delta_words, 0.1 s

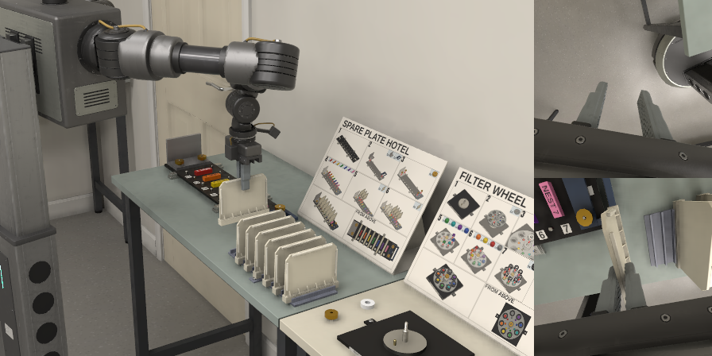R -60 791 1949, 0 100 0, 52 0 -86, 7. L -529 749 2572, 0 100 0, -3 0 -100, 40. Base. Camera 947, 0 37 93, 100 0 0

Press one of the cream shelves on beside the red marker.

R left 21 up 3 away 62 tipaway 0 close 7 L right 0 tipaway 0 B500500500
